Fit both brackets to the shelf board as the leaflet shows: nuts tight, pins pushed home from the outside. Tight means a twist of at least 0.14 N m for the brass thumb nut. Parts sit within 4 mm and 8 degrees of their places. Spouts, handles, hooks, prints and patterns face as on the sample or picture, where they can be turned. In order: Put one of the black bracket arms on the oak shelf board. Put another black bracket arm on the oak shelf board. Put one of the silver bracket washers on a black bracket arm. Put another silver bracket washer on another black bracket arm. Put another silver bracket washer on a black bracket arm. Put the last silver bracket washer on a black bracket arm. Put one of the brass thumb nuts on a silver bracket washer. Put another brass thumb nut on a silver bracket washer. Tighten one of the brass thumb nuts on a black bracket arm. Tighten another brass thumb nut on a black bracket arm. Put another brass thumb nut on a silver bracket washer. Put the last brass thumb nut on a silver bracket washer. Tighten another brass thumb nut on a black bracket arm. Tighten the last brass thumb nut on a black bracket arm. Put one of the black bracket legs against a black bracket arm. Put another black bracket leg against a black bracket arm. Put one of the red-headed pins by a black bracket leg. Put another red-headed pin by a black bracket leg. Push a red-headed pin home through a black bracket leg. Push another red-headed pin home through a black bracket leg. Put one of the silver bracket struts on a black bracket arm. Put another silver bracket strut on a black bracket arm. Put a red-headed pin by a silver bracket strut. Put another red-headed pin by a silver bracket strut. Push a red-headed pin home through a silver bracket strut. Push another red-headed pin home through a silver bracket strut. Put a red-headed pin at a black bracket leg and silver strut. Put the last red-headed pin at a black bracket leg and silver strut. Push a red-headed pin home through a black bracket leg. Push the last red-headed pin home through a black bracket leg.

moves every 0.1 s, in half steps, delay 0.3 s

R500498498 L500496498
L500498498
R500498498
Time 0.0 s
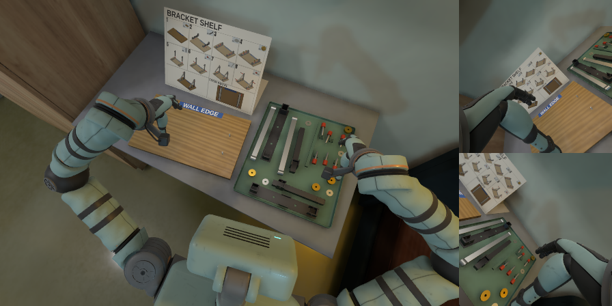C567 R563640305500600500528500596080t513490603i518589604m503590605e608632243 L453625327500600500471500404081t513510603i518411604m503410605e390627293

Re500498500 L500498498e496496499
R498498498e500494498 L500498498e492490497
R499498496e503492496 Le491486495
Re503492494 Le491486493
R500502500e501490494 Le489484490
Re501488494 L500502500e489482490
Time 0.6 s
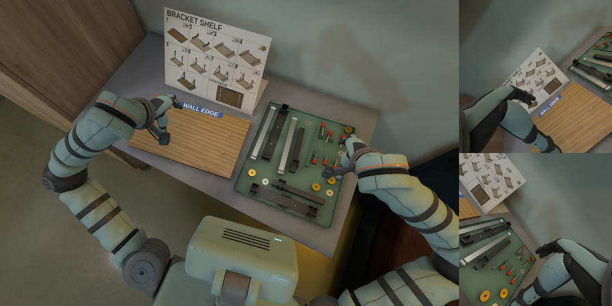C567 R563639305500600500529500596080t513490603i518589604m503590605e608630242 L454625328500600500471500404081t513510603i518411604m503410605e389626292

Re502484490 Le488476488
Re500482490 Le488472486
Re500484490 Le490472488
Re500484490 Le490472488
Re498482490 Le490468486
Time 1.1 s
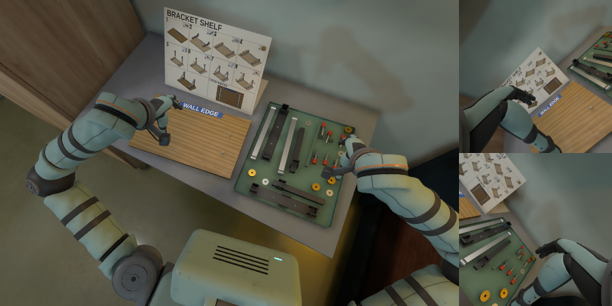C567 R563640305500600500528500596080t513490603i518589604m503590605e609626239 L454625328500600500471500404081t513510603i518411604m503410605e386620288

R500500498e498482490 Le490468486
Re498482490 L500498498e492470489
R500498498e496482489 Le494472489
Re495482491 Le494470489
R500496498e495484491 Le495472491
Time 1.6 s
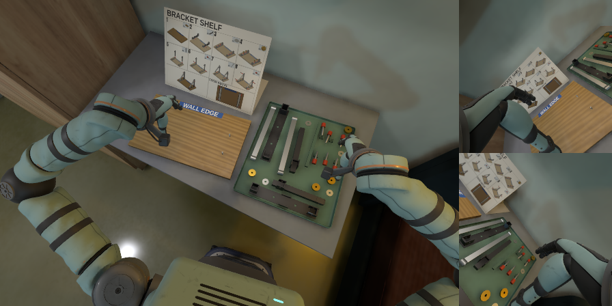C567 R563640305500600500528500596080t513490603i518589604m503590605e609620235 L454625327500600500471500404081t513510603i518411604m503410605e382611283

Re495484491 L500496498e497474493
Re495484491 Le497476493
Re495488493 Le499482496
R498496498e495490495 Le499484496
Re496492497
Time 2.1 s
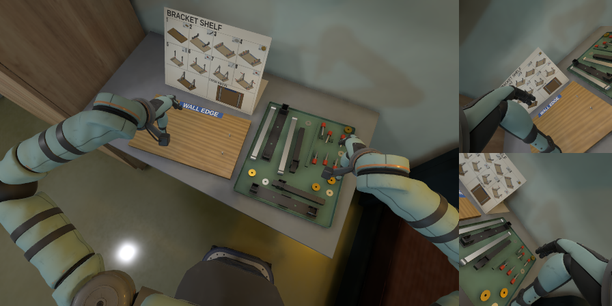C567 R563640305500600500528500596080t513490603i518589604m503590605e608614231 L453625327500600500471500404081t513510603i518411604m503410605e380603280

Re496494497 L501496496e500490498
R500494498 Le498492498
L498492498
hold
hold
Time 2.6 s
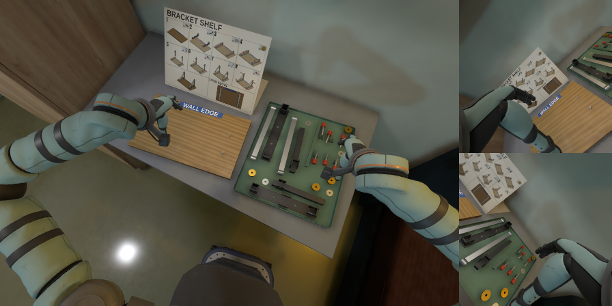C567 R563640305500600499528501596080t513490603i518589604m503590605e607611229 L454625327500600500471500404081t513510603i518411604m503410605e379598278

hold
hold
R501496496 L501496496 B501500499
B510503491
R500496498 B524508478
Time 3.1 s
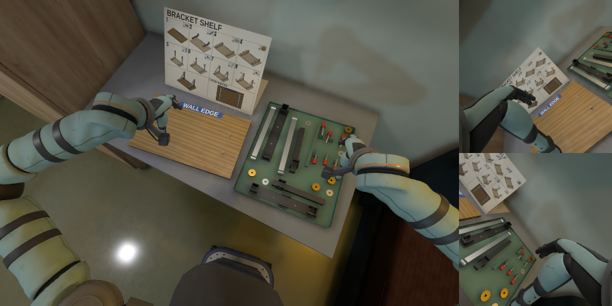C567 R563640305500600500528500596080t513490603i518589604m503590605e607611229 L453625327500600500471500404081t513510603i518411604m503410605e379597278

B537512465
B545513458
B548514456
B543513460
B532510470
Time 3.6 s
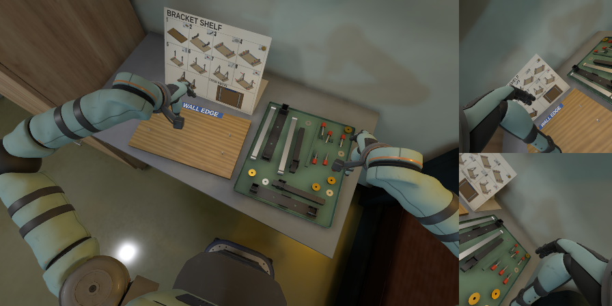C567 R572639309500600500536500593080t513490603i518589604m503590605e609611231 L464624340500600500464500407081t513510603i518411604m503410605e385598294

B517505484
hold
hold
hold
hold
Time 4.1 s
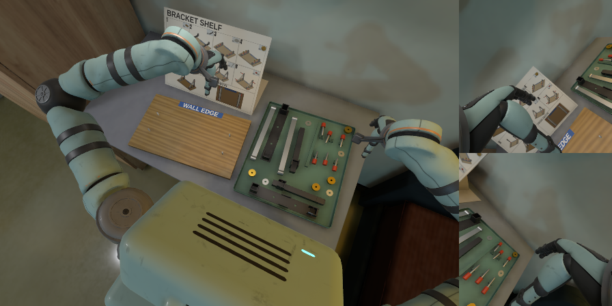C567 R585640319500600499546501589080t513490603i518589604m503590605e614610235 L482625361500600499454499411081t513510603i518411604m503410605e398597325

hold
hold
hold
hold
L515516492500514500500t500497501i500503501m500503500
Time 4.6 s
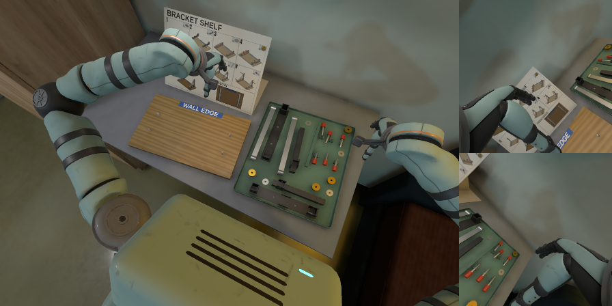C567 R585640318500600499546501589080t513490603i518589604m503590605e614611235 L481625360500600499454499411081t513510603i518411604m503410605e399598325

R500498498 L535538493500528500500t500492501i500509501m500509500
L545548497500534500500t500488501i500511501m500512500
L547552495500536500500t500488500i500512500m500512500
L546550493500538498500t500489500i500511500m500512500
L544548491500538498500t500497500i500502500m500502500
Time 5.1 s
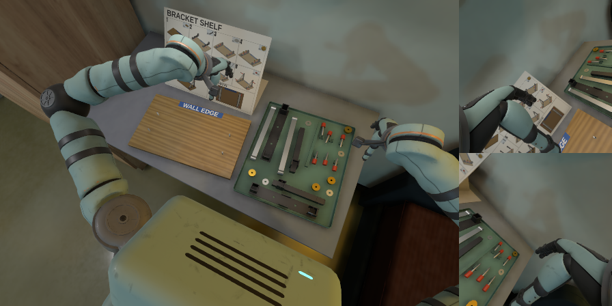C567 R585640317500600500546500589080t513490603i518589604m503590605e614611235 L486630359500600500442499418076t513505605i518417606m503416605e400601327

L544548491502536498500t501482499i500511499m500507499
L544550493502536498500t500496500i500503500m500503500
L546552493500538500500t500486499i500508500m500506500
L546550493500538500500t499504500i500498500m500501500
L546550491500536498500
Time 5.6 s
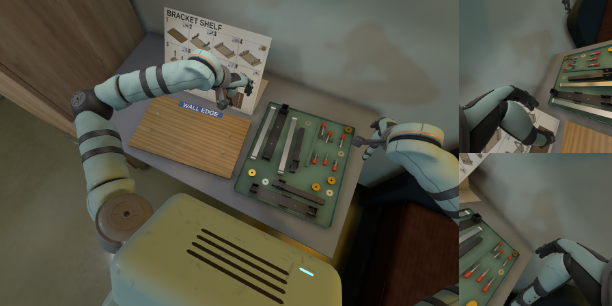C567 R585640317500600500546500589080t513490603i518589604m503590605e614611235 L499645358500600500418500443046t513488605i518431605m504429605e407612331

L544550491500536498500t500507500m500499500
L544550493500536500500
L546548493500536500500
L546550493502538498500
L544550493502538498500
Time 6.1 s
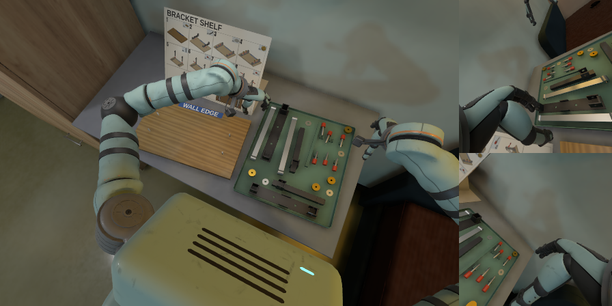C567 R585640318500600500546500589080t513490603i518589604m503590605e614611235 L512660357500600499403500475046t513490604i518431605m504431605e417625335

L544550493500536500500
L544548493500536500500
L544548491502536498500
L544548493502536498500
L535540493502530500500
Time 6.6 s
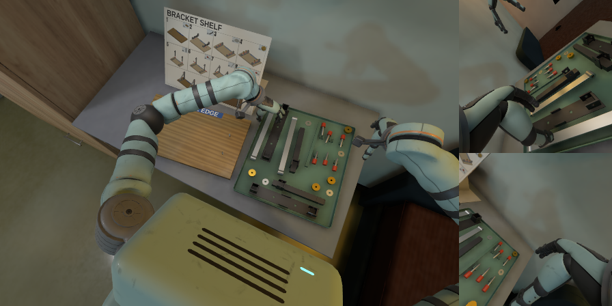C567 R585640318500600500546500589080t513490603i518589604m503590605e614611235 L524675355500600499401500511048t513491604i518431605m504431605e432636335

L525528494502522500500
L515516496500514498500
R496496497 L507504497500506498500
L500498498502502500500
hold
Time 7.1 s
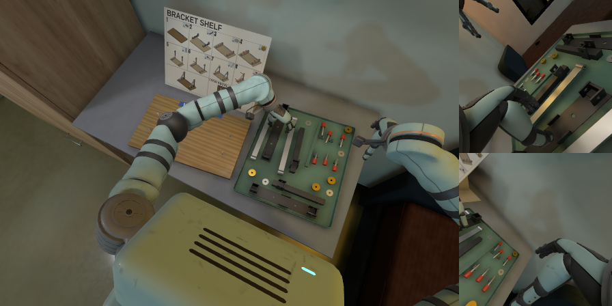C567 R585640318500600500546500589080t513490603i518589604m503590605e614611235 L534686354500600499407500537048t513491604i518431605m504431605e448642332

hold
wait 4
L496494497
hold
hold
hold
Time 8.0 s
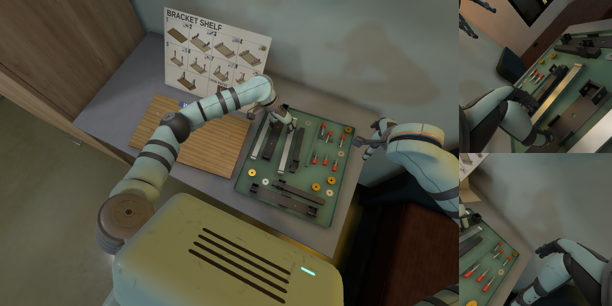C567 R585640317500600500546500589080t513490603i518589604m503590605e614611235 L535687354500600500408500539048t513491604i518431605m504431605e450642332

L498494500t500499500
L496492501500498500500
L496492501
hold
hold
hold
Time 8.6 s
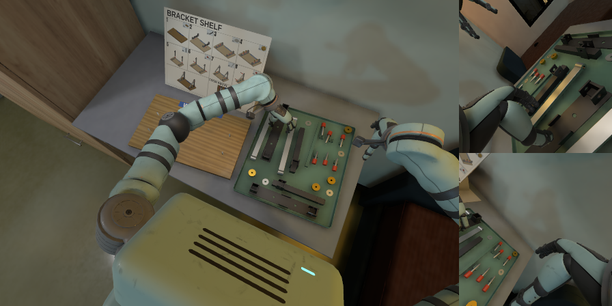C567 R585640317500600500546500589080t513490603i518589604m503590605e614611235 L534686354500600500408500538047t513490604i518431605m504431605e449642332

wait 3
L494518499
L490540500
L490542500502502500500
L492534501
L498524498
L503516496
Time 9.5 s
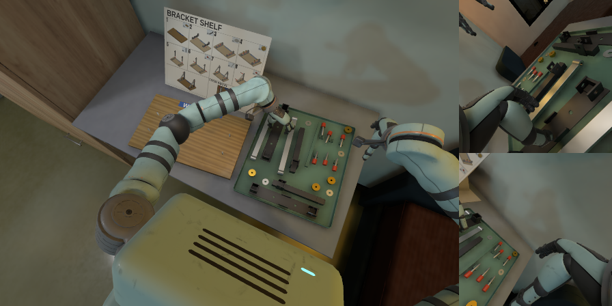C567 R585640317500600500546500589080t513490603i518589604m503590605e614611235 L534690355500600500408500538047t513490604i518431605m504431605e449644331

L507506493
L509498493
L505488495
L500484498
L496486499
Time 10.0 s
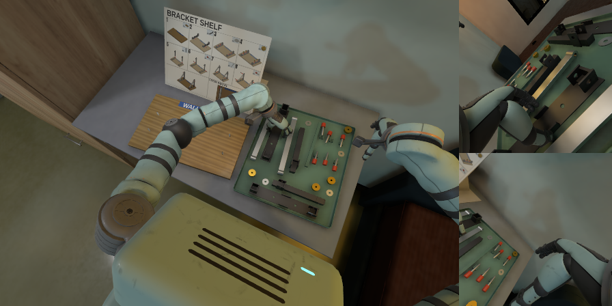C567 R585640317500600500546500589080t513490603i518589604m503590605e614611235 L534697355500600501408499539047t513491604i518431605m504431605e451647330

hold
L498496498
hold
hold
hold
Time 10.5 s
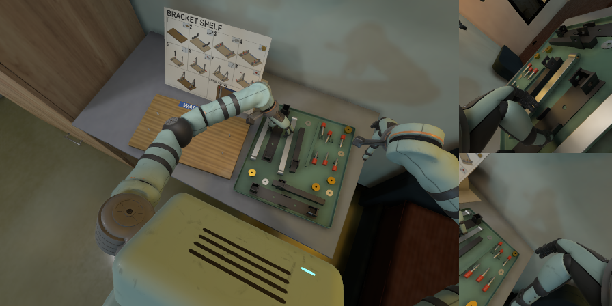C567 R585640317500600500546500589080t513490603i518589604m503590605e614611235 L534695354500600501408499539047t513490604i518431605m504431605e451646330

L496510499t500501500
L492522501498498500500
L494516501
L496506499
hold
hold
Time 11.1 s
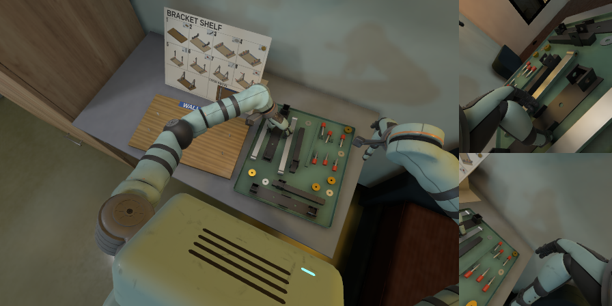C567 R585640317500600500546500589080t513490603i518589604m503590605e614611235 L534698355500600500408500538047t513491604i518431605m504431605e451648329

Lt500497500i500503500m500502500
Lt500495500i500505500m500505500
Lt500495500i500505500
Lt500495500i500505500
Lt500501500i500505500m500504500
Li500505500m500504500
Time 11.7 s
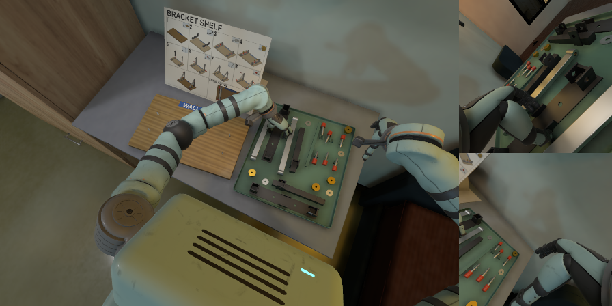C567 R585640317500600500546500589080t513490603i518589604m503590605e614611235 L534699355501600500408501538042t513488604i518434605m504433605e451648329

Li500499500m500504500
Li500498500m500504500
Lt500498500i500501500m500499500
Lt500491499i500507499m500501499
Lt501484498i500511498m500503499
Lt501481496i500512497m500506498
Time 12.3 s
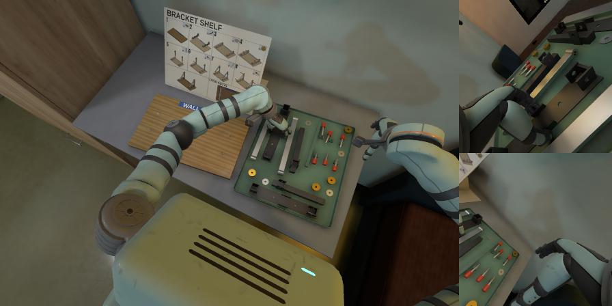C567 R585640317500600500546500589080t513490603i518589604m503590605e614611235 L534699355500600500408500538039t513489604i518437605m504439605e451648329

Lt501483497
Lt501482496i499513497m500507498
Lt501482497m500507499
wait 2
L498472498
L496446497
L486424498
L476410498
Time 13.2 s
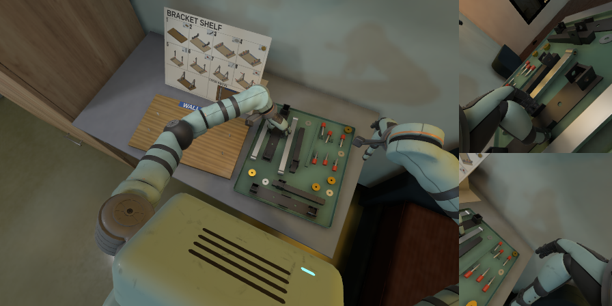C567 R585640317500600500546500589080t513490603i518589604m503590605e614611235 L534699355500600500408500538035t512487604i517440605m503439605e451648329

L468400497
L460400498500500502500
L448410498500498502500
L432422498
L415444499
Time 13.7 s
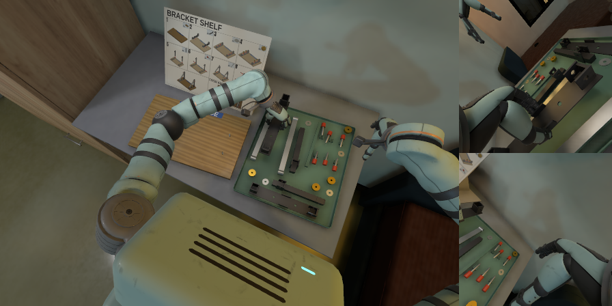C567 R585640317500600500546500589080t513490603i518589604m503590605e614611235 L530679355500600500408500538035t513487605i517440605m503439605e444640334

L403464497
L397480496
L395490498500498500500
L395498498500498502500
L395498498
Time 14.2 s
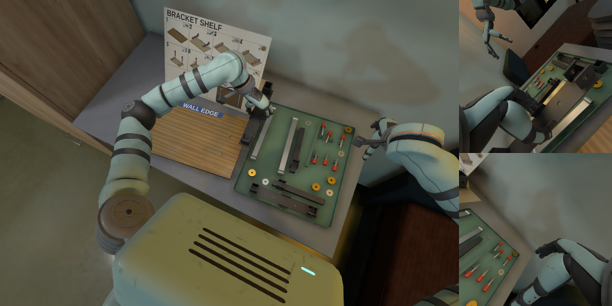C567 R585640318500600500546500589080t513490603i518589604m503590605e614611235 L510662354499600501407499537035t512487605i517440605m503439605e425631335

L395498496
L395500496
L395508498500498502500
L399520499
L407538498
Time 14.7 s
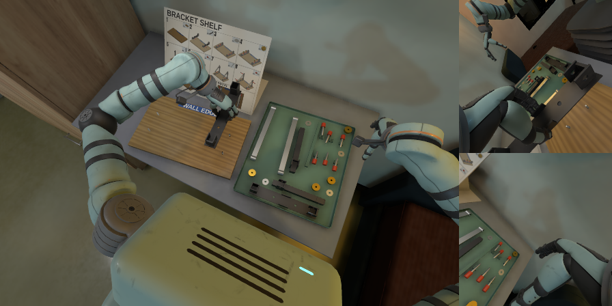C567 R585640318500600500546500589080t513490603i518589604m503590605e614611235 L482661354499600501407499536035t512487605i517440605m503439605e400627327

L420556496e459492463
L436566496500498502500
L452566497
L470552497
L482536497
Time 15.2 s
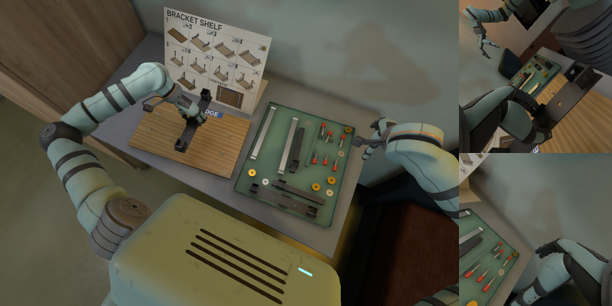C567 R584640318500600500546500589080t513490603i518589604m503590605e614611235 L456670353499600501407499536035t512487605i517440605m503439605e383622314

L490518497
L494504497
hold
hold
L501496496502500500500
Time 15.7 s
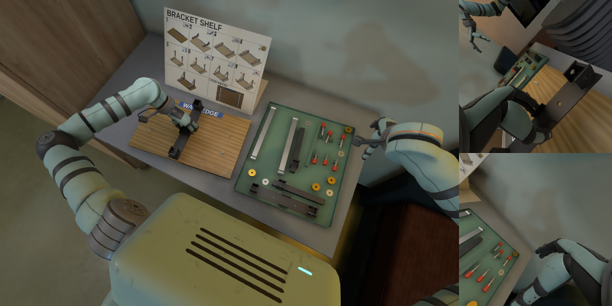C567 R584640318500600500546500589080t513490603i518589604m503590605e614611235 L448684353498600501406498535035t512487605i517440605m503439605e380626311

hold
hold
hold
hold
L502494498
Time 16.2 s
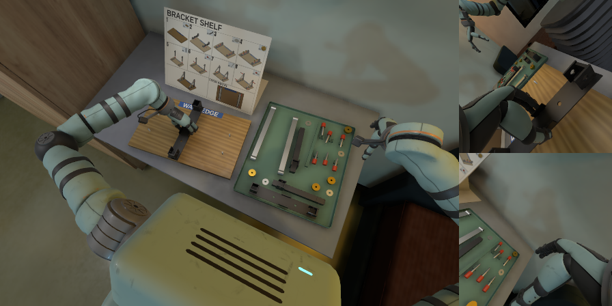C567 R584640318500600500546500589080t513490603i518589604m503590605e614611235 L448684353498600501406498535035t512487605i517440605m503439605e380626310

L505494497
L503496496
hold
hold
hold
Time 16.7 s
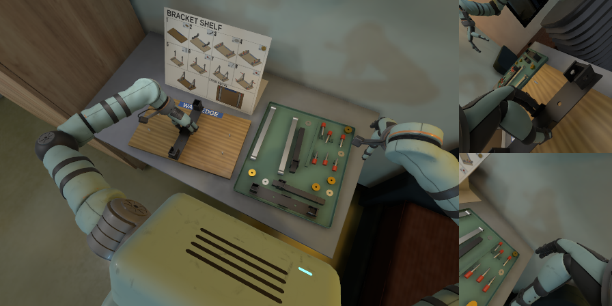C567 R584640318500600500546500589080t513490603i518589604m503590605e614611235 L448684353498600501406498535035t512487605i517440605m503439605e380626311

B500504500
B500515500
B500529500
B500543499
B500552499
B500557500
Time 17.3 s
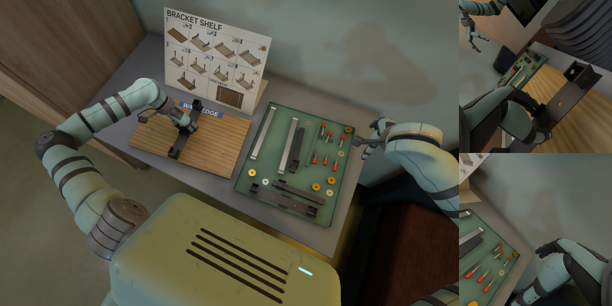C567 R584640318499600500546500589080t513490603i518589604m503590605e612611236 L447683354497600502406497535035t512487605i517440605m503439605e378626312

B499555500
B499549499
B500538500
B500525500
hold
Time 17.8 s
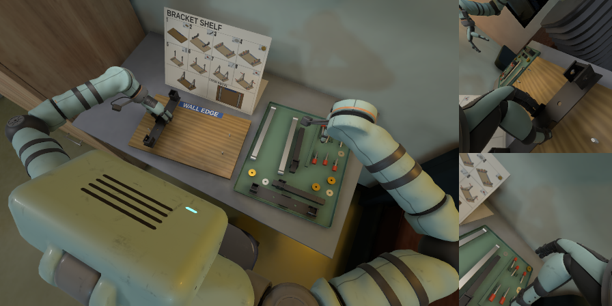C567 R557640332500600499546500589080t513490603i518589604m503590605e587611248 L421685367498600501406498535035t512487605i517440605m503439605e353626324

hold
hold
hold
hold
hold
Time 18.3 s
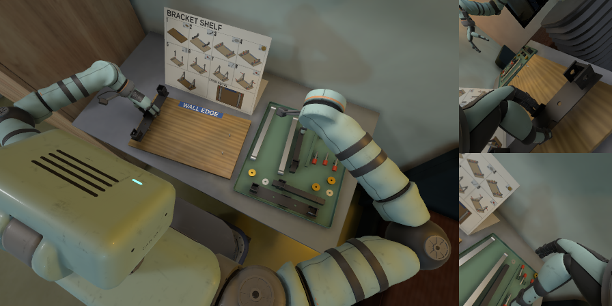C567 R548640336500600500546500589080t513490603i518589604m503590605e577611253 L412684372498600501406498535035t512487605i517440605m503439605e343626330

hold
hold
hold
L497506493502498498500
L491518493505498495500
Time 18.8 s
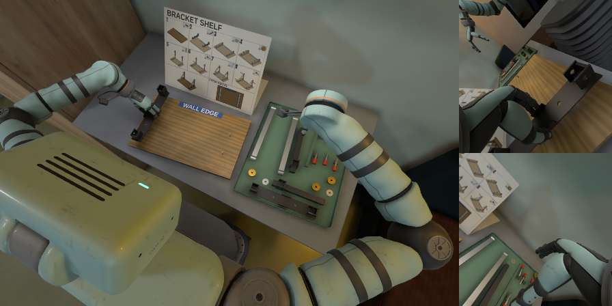C567 R547640336500600500546500589080t513490603i518589604m503590605e577611253 L411684372498600501406498535035t512487605i517440605m503439605e343626330

L493520495
L496514497502500498500
L500508498i500511497m500507497
hold
hold
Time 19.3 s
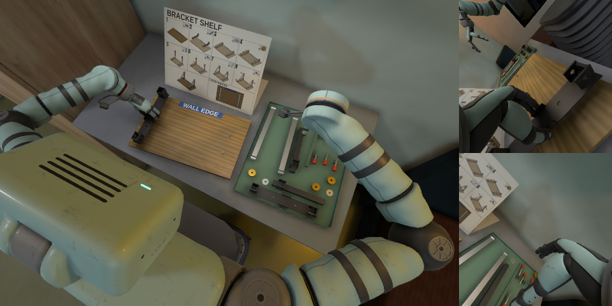C567 R548640336500600500546500589080t513490603i518589604m503590605e577611253 L411688371500600503406499534035t512487605i517440605m503439605e342628328

hold
hold
hold
hold
L503502496498498502500
